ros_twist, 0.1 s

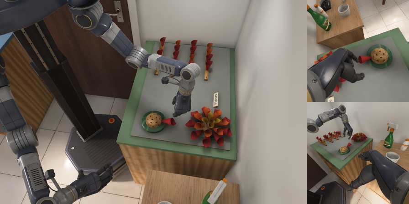R 501 -123 174, -55 42 -72, 52 85 10, 96, tips 15 -12 123, 21 106 124, 4 106 125, -13 107 122, -28 104 102. L 482 331 124, -42 5 -90, -70 61 37, 26, tips 15 -18 125, 15 -75 125, 6 -44 74, -10 -40 66, -21 -40 59. Base. Camera 899 -103 1066, -45 34 -83, 65 76 -5

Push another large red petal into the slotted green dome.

right_twist: {linear: {x: 0.000, y: 0.000, z: 0.000}, angular: {x: 0.00, y: 0.00, z: 0.00}}
right_gripper: {position: 0.096}
right_thumb: {thumb_x: 0.000, thumb_y: 0.000, thumb_z: 0.000}
right_index: {index_x: 0.000, index_y: 0.000, index_z: 0.000}
right_middle: {middle_x: 0.000, middle_y: 0.000, middle_z: 0.000}
right_ring: {ring_x: 0.000, ring_y: 0.000, ring_z: 0.000}
right_little: {little_x: 0.000, little_y: 0.000, little_z: 0.000}
left_twist: {linear: {x: -0.061, y: 0.209, z: 0.057}, angular: {x: 0.53, y: -0.40, z: 0.17}}
left_gripper: {position: 0.026}
left_thumb: {thumb_x: 0.000, thumb_y: 0.000, thumb_z: 0.000}
left_index: {index_x: 0.000, index_y: 0.000, index_z: 0.000}
left_middle: {middle_x: 0.000, middle_y: 0.000, middle_z: 0.000}
left_ring: {ring_x: 0.000, ring_y: 0.000, ring_z: 0.000}
left_little: {little_x: 0.000, little_y: 0.000, little_z: 0.000}
cmd_vel: {linear: {x: 0.000, y: 0.000}, angular: {z: 0.00}}
